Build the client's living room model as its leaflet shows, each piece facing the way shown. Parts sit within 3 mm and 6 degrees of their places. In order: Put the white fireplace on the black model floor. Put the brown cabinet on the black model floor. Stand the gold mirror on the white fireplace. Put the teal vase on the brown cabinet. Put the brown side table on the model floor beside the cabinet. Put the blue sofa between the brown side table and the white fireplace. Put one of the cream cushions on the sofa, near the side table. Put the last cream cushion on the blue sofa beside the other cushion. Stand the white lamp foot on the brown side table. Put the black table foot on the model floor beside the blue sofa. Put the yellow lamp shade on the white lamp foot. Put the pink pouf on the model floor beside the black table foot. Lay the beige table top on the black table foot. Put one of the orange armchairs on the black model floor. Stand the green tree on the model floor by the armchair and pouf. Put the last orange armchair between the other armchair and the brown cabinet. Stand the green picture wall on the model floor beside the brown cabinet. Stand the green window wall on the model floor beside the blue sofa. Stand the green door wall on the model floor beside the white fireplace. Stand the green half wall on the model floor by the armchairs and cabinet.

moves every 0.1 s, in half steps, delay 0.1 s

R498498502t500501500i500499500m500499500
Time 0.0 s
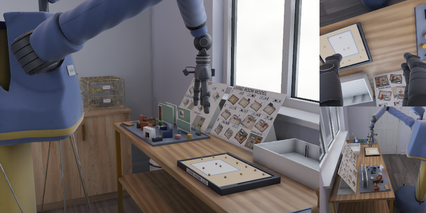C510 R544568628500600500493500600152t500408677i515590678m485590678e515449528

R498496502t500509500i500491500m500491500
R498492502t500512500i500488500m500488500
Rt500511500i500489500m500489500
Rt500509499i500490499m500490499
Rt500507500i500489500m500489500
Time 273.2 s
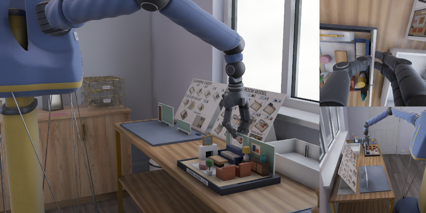C510 R577595609505600503591494541000t500489676i515511678m485511678e493461549

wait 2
R498500502
hold
Rt500510496i500491496m500492497
Rt500499500i500499500m500499500
Rt500498500i500501500m500501500
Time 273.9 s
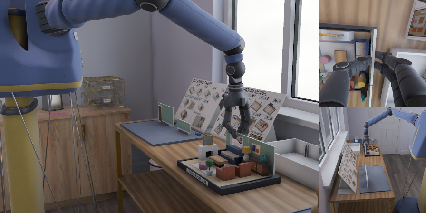C510 R577595609506600504591493541001t500488676i515511678m485511678e493461549

Rt500498500i500503500m500503500
Rt500497500i500504500m500504500
Ri500504500m500504500
hold
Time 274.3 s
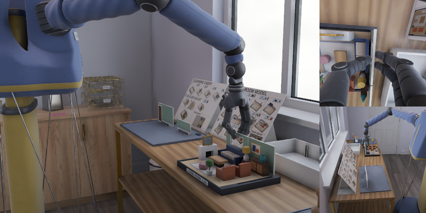C510 R577596609505600504591494541007t500485677i515514678m485514678e493462549

Rt500498500
hold
hold
R498484502
R498460502
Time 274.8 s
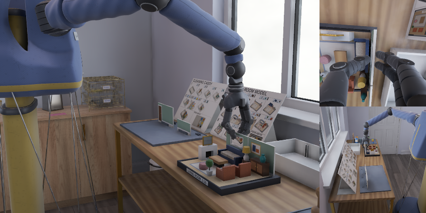C510 R577595609505600503591494541012t500482677i515516678m485516678e493462549

R489446520t500498500i500502500m500502500
R476446551e506478510
R462458586e521480529
R455474612e530488539
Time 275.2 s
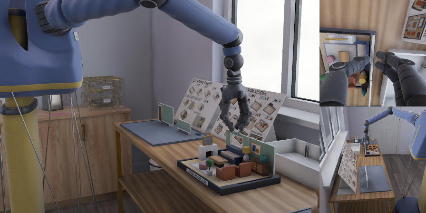C510 R575587614506600504591493541014t500481677i515518678m485518678e492458548

R449488624e536498546
R447494624e538500550
R445498624e542502558
R447498624e543504564
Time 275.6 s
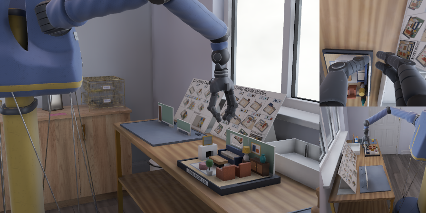C510 R565583639506600503591493541015t500480677i515518678m485518678e499455557

R447496624e543502568
R447496626e545502578
R447496626e544502584
R445498624
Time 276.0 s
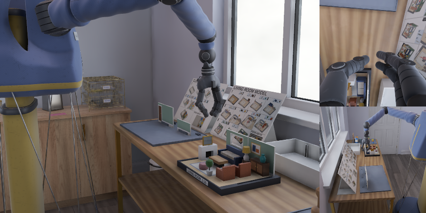C510 R555583665506600503591493541015t500480677i515518678m485518678e508454573

R445498624500498500500
R447498626e540508598
R447496626e536504602
R447496624e531506605
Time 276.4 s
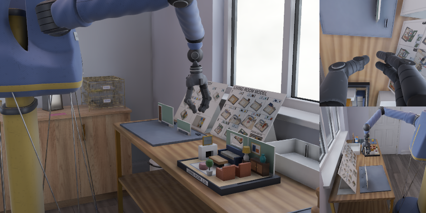C510 R543584692506600503591494541015t500480677i515518678m485518678e518455593

R447498624e527508607
R447496626e523508609
R447498624e519514615
R447498624e513512619
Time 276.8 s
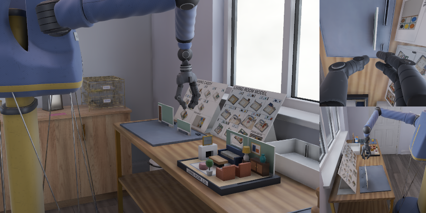C510 R532583719506600503591494541015t500480677i515518678m485518678e524456618

R447498626e509516616
R447498624500500500500e503516616
R447496624e497512620
R447498624e491516620
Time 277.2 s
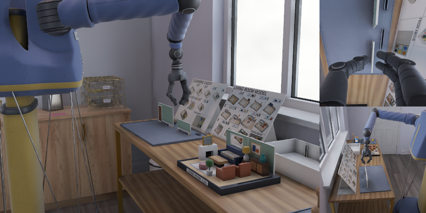C510 R522583745505600502591494541015t500480677i515518678m485518678e526457644

R447496626e485512619
R445500624e479518621
R447500624e477536611
R449500620e473556607
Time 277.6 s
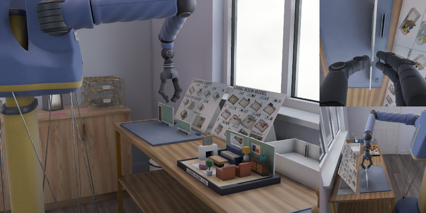C510 R511584772505600502591495541015t500480677i515518678m485518678e523460671

R455504604e474550589
R467508577e477536569
R478510543500498500500e486522539
R491500518
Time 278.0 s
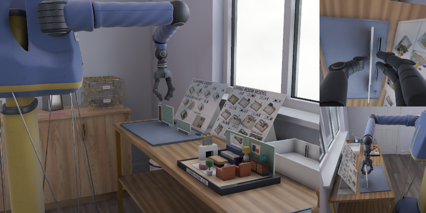C510 R502585794505600502591495541015t500480677i515518678m485518678e517469691

hold
hold
hold
hold
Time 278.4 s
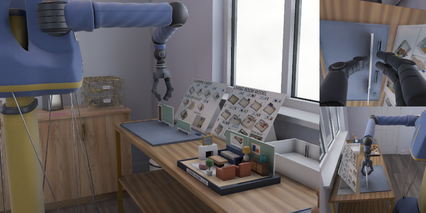C510 R501585796504600502591495542015t500480677i515518678m485518678e516470693

R494516498
R492534496502500498500
R494542496
R496542498
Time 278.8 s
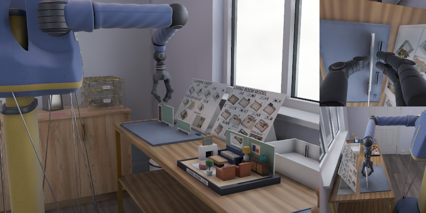C510 R500589796505600503591495542015t500480677i515518678m485518678e517472693

R496542500
R498542502
R498534500
R498524500
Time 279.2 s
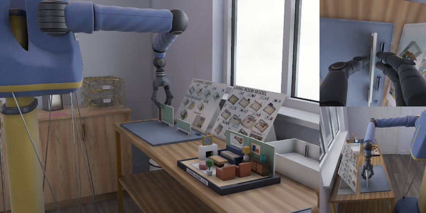C510 R500599795505600503591494542015t500480677i515518678m485518678e516479693

R498512500
hold
hold
Rt500505500i500495500m500495500
Ri500494500
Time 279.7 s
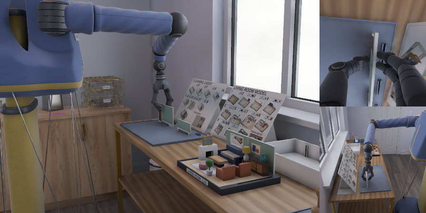C510 R500602795505600503591494542015t500480677i515518678m485518678e516481693

Rt500505500m500494500
Rt500506500i500494500m500494500
Rt500505500i500494500m500494500
Rt500501500i500497500m500498500
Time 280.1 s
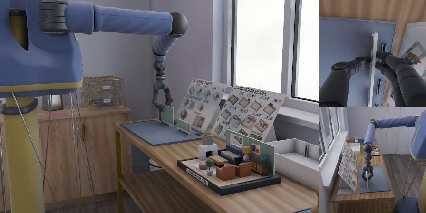C510 R500602795505600503591494542004t500486677i515513679m485513679e516481693

Rt500508496i500494497m500494497
Rt500516492i500488494m500488494
R498498500t500522489i500484492m500484492
R498488500
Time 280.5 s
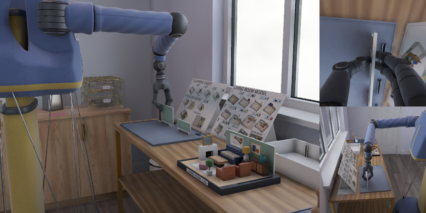C510 R500602795505600503591494542001t500487677i515511678m485511678e516481693

R498476500i500484493m500484493
R496472500
R496474500
R498482500
